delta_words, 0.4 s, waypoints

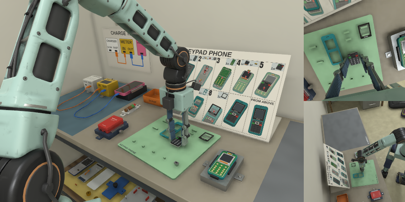R 49 456 652, 0 100 0, 71 0 -70, 44. Camera 493, -4 43 90, 100 9 0

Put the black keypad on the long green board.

R left 1 down 1 away 1 tipaway 0 close 12
